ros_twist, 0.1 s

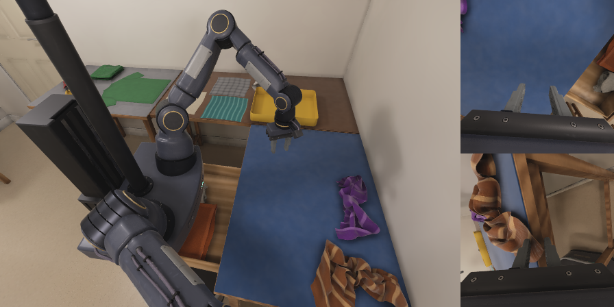R 619 -290 800, 21 74 -64, -17 -62 -77, 24. L 461 220 981, 0 -1 -100, -93 -37 0, 43. Base. Camera 382 -400 1589, -13 68 -72, 99 14 -5

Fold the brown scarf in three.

right_twist: {linear: {x: -0.003, y: 0.008, z: 0.036}, angular: {x: 0.00, y: 0.00, z: 0.00}}
right_gripper: {position: 0.011}
left_twist: {linear: {x: 0.000, y: 0.000, z: 0.000}, angular: {x: 0.00, y: 0.00, z: 0.00}}
left_gripper: {position: 0.043}
cmd_vel: {linear: {x: 0.000, y: 0.000}, angular: {z: 0.00}}
